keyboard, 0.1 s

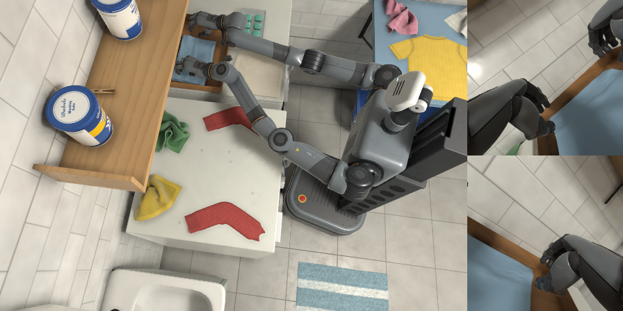R -169 1167 1009, -49 85 19, -79 -52 32, 28, tips 17 25 123, 26 69 124, 6 69 124, -15 69 121. L -202 1168 802, -48 86 19, 79 52 -32, 28, tips 17 -25 124, 26 -69 125, 6 -69 125, -15 -69 121. Base. Camera 2095, 0 94 33, 100 0 0

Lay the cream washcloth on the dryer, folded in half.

R> d4 r5 k1 l1 L> d5 r6 q1 l1
